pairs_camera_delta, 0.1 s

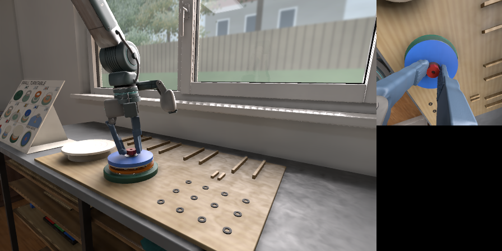R -151 67 560, 9 97 23, 92 -17 36, 25. Camera 251, 3 -98 -19

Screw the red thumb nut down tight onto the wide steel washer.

position x=+2 y=+1 z=-6 rotation rx=-0.6 ry=+22.0 rz=+3.8 grip=-9
